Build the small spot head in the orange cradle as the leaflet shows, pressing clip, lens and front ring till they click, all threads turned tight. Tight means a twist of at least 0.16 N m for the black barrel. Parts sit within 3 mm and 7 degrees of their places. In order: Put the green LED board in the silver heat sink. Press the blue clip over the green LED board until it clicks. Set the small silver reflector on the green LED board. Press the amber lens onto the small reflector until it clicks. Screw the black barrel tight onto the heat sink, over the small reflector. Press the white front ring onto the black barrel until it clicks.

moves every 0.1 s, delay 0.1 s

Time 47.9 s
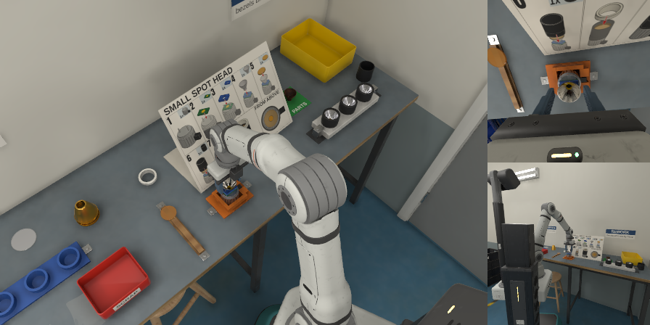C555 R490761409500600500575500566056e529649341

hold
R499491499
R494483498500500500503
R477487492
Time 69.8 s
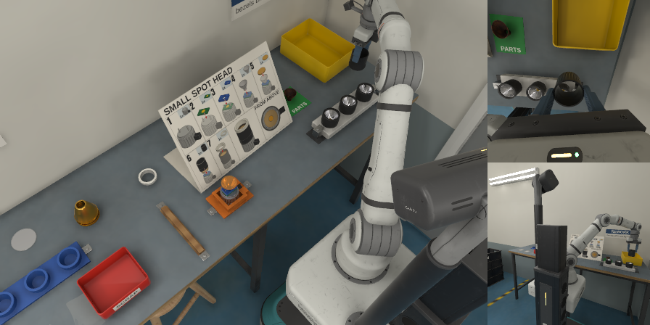C555 R595740521501600500551499586056e588664427

R458499456500466500500
R458499456499467500500
R459500457499467500500
R459499457499466500500
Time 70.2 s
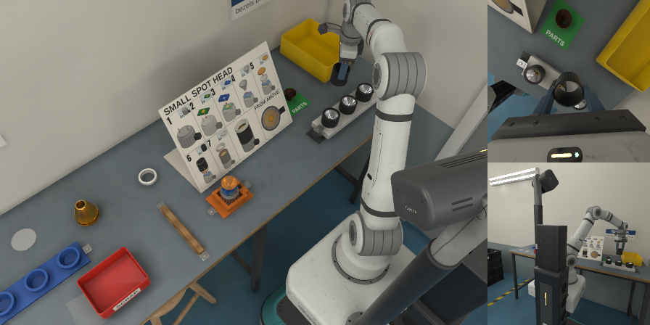C555 R577740502501600500502500600056e582653410

R459498456500466500500
R458499457500467500500
R458499457499467501500
R459499457499466501500
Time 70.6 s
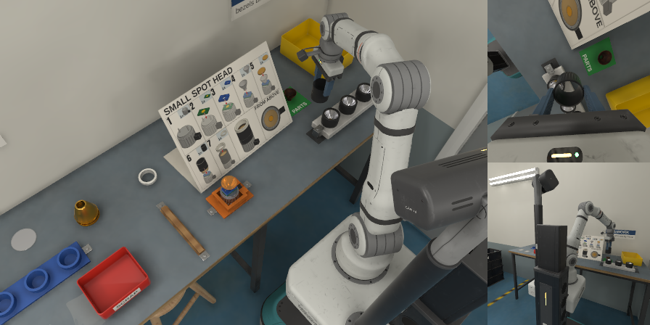C555 R556740481500600500447500585056e578647395

R459499457500466500500
R458499457500466500500
R458499457499467500500
R458499458499467500500
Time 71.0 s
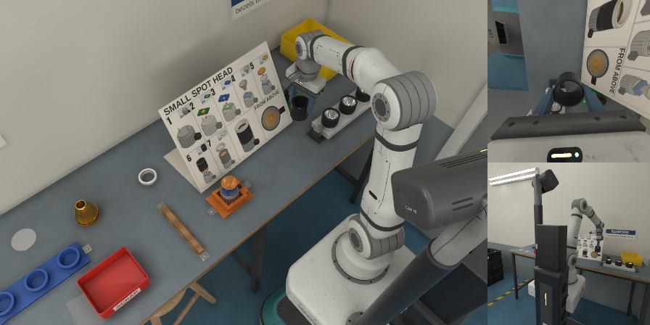C555 R540740464501600500415500553056e576645384

R458499457500466501500
R458499457500466501500
R458499457499467500500
R458499458499467500500
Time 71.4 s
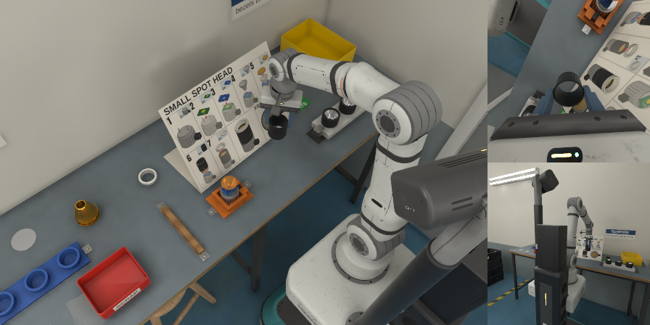C555 R522739446500600501400500505056e575643377

R458499458499466501500
R458498457500466501500
R458499457500467500500
R459500460499468500500
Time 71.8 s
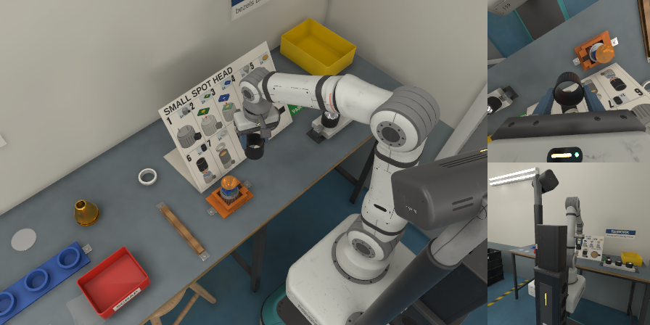C555 R504739427500600501411501455056e572643374

R463502465499470501500
R474507475499479501500
R484509485500490500500
R492506494500496500500
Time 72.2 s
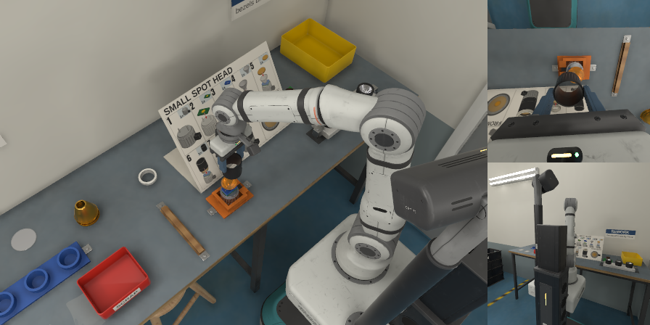C555 R490742413500600500434501425056e567644374

hold
R500499500
hold
R500501499
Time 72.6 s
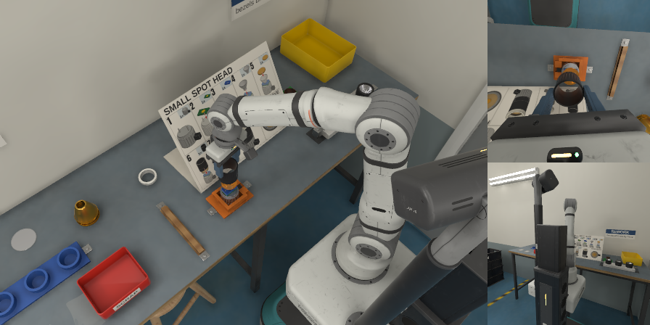C555 R490742412500600500435500424056e566644374

R501506495
R502511492
R502513494
R501511498
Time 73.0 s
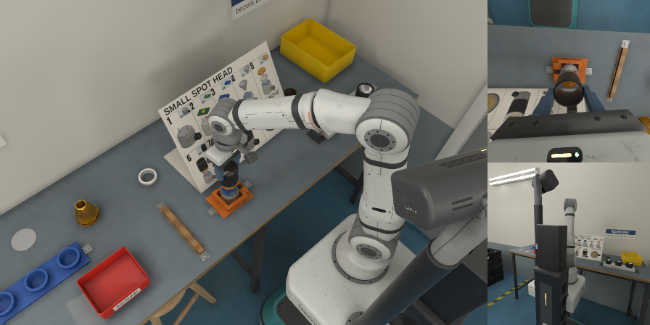C555 R490746410500600500435500424056e566645374

hold
R500501500
hold
R500500500
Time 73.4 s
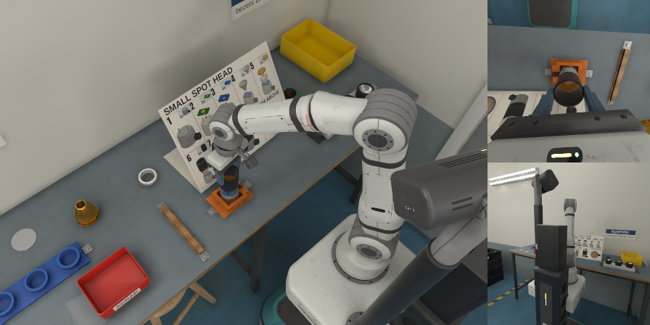C555 R490748410500600500435500424056e565645374

R500501500
R500507500
R500514500
R500519500
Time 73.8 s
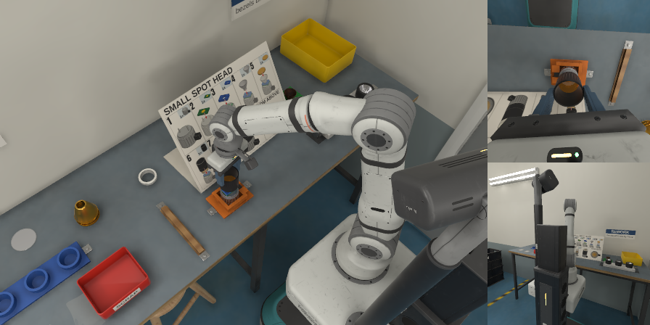C555 R490751410500600500435500424056e564645375

R500519500
R500515500
R500510500
R500505500
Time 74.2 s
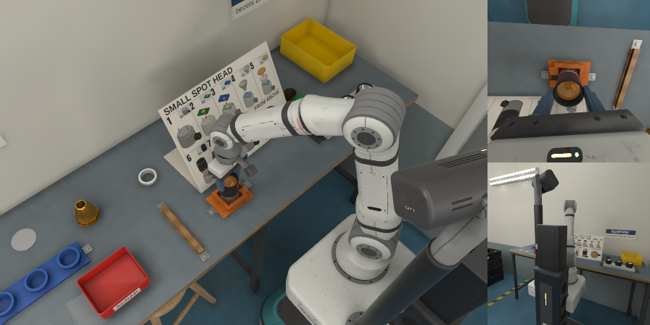C555 R490758410500600500435500424056e560646376

hold
R500502500
hold
R500502500499503500500
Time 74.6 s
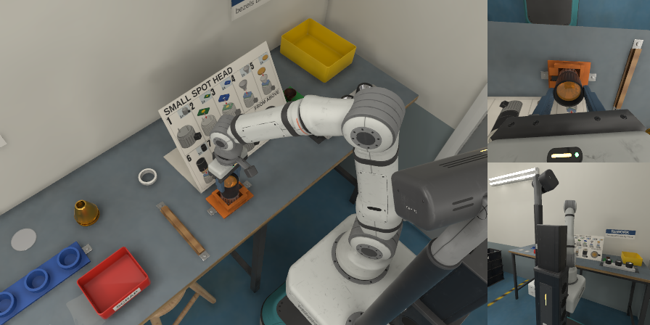C555 R490758410500600500434500425056e560646376

R500502500499519500500
R500502500499537500500
R500502500499548500500
R500502500499553500500
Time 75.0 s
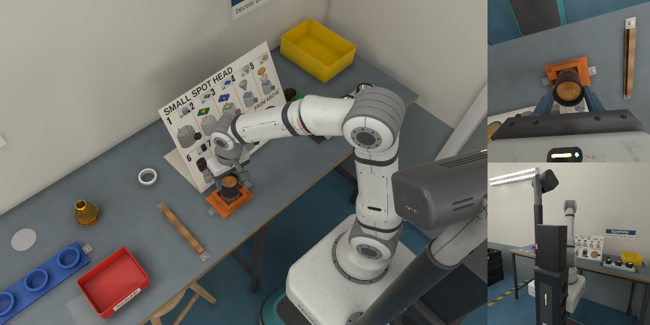C555 R490758410500600500408500462056e560646376

R501502500499556500500
R501502499499556500500
R500502499499556500500
R500502500499556500500
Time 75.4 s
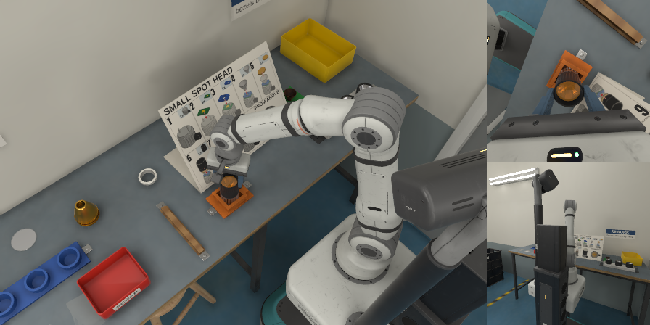C555 R491758410501600501414500551056e560646376

R500502500499556501500
R501501500499557501500
R501501499499557501500
R500501499499556500500
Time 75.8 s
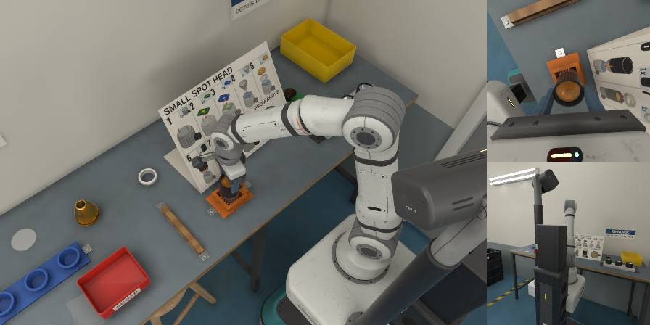C555 R491758410500600500481500598056e561646376

R500501499499556500500
R500501499499556500500
R500501499500556501500
R500501499500556501500
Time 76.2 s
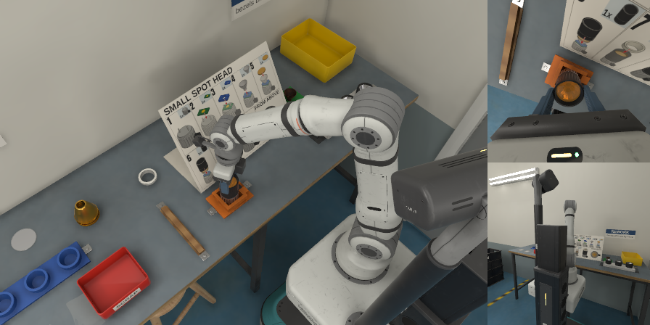C555 R491758410500600501560499580056e560646376

R500501500499557501500
R500501500499557501500
R500501500499556500500
R500501500500556500500
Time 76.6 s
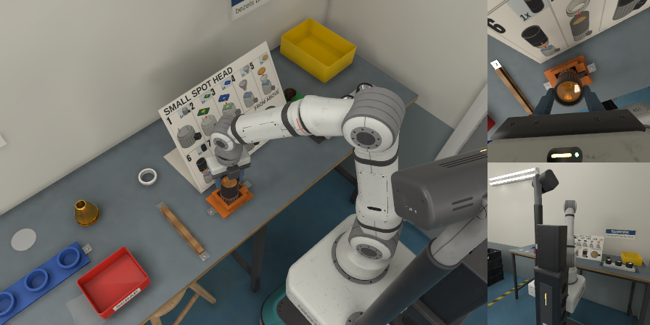C555 R490758410500600500598500520056e560646376

R500501500500556500500
R500501500500556501500
R500501500500557501500
R500501500500557501500
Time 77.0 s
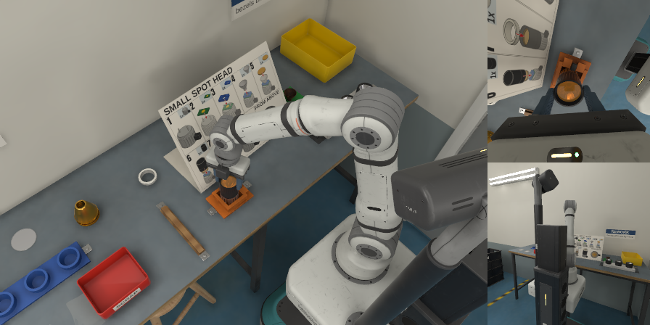C555 R490758409500600500580500440056e560646376

R500501500500556500500
R500501501500556500500
R500501501500556500500
R500501501500553501500
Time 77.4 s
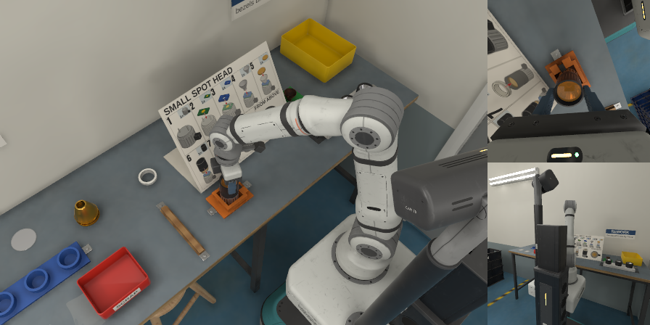C555 R490758410501600500500500400056e560646376

R500501500500533501500
R500500500500512500500
hold
hold
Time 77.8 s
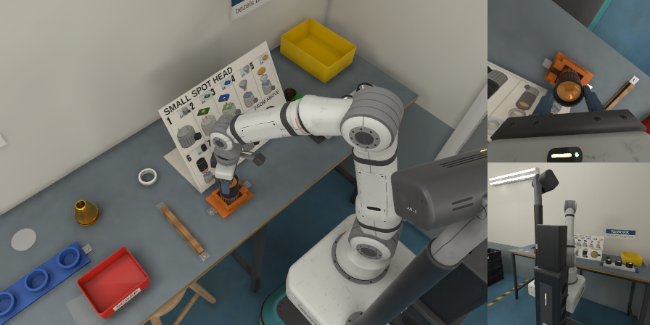C555 R490758410501600500481500402056e560646376

R501501500500499501511
R501501500500496500500
R500501500501483500500
R500500500501469500500
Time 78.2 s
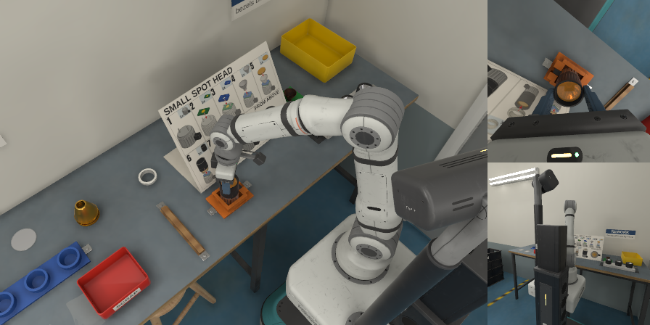C555 R490759410500600500492500400065e560646376

R501499500500457500500
R501499500500448500500
R500500500500445500500
R500500500501445500500
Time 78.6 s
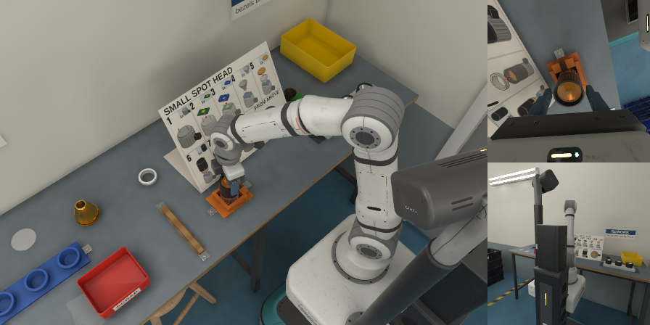C555 R490758410500600500568500427067e560646376

R500500500501444500500
R500500500500444500500
R500499500500445500500
R500499500500445500500
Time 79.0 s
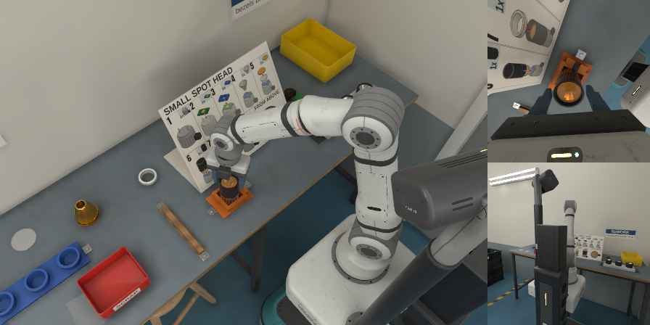C555 R490758410500600500600500491067e560646376

R500500500501444500500
R500500500501444500500
R500500500500445500500
R500500500500445500500
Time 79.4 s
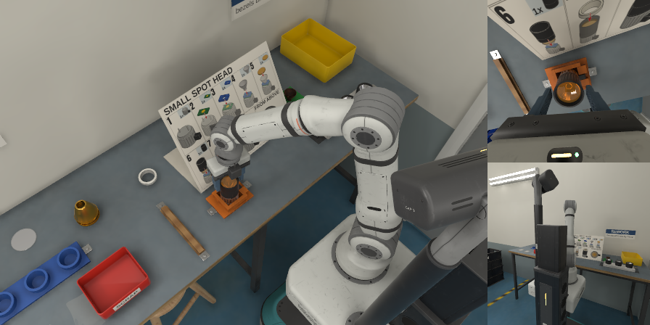C555 R490758410500600500566500575067e560646376

R500500500501444500500
R501499500501444500500
R501499500501445499500
R500500500501445499500
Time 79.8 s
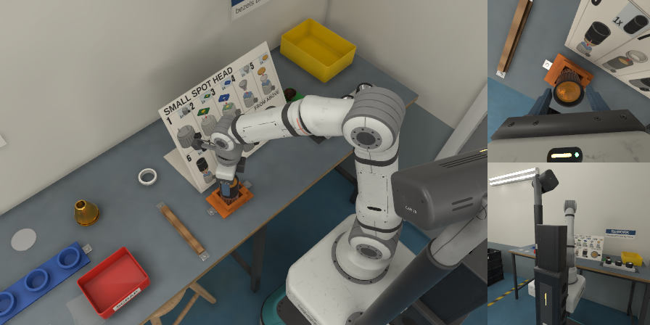C555 R491758410500600500499500600067e560646376

R499500500500444500500
R500500500500444500500
R501500500500445500500
R500500500501448500460
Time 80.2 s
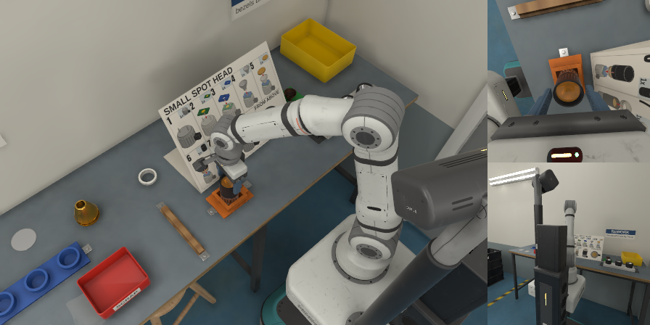C555 R491758410500600500425500566067e560646376

R500500500501466500460
R500500500500488500460
R500500500500512500460
R500500500500531500490
